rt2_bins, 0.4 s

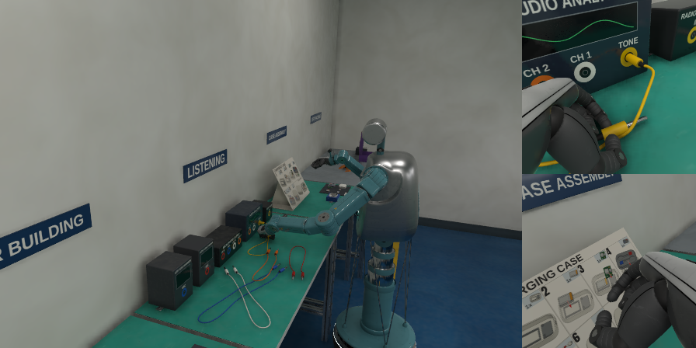R 521 -382 1086, 72 42 -55, 50 -87 0, 7, tips 18 31 106, 18 63 108, 6 44 74. L 590 232 817, -8 -54 -84, -99 14 0, 2, tips 18 -34 106, 18 -58 107, 7 -44 71. Base. Camera -90 2051 1710, 36 -90 -26, -93 -38 1

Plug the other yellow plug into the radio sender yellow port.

0 128 128 128 128 128 128 234 128 128 128 128 128 128 128 128 128 127 128 133 128 128 128 255 128 128 128 128 128 128 128 128 125 128 128 128
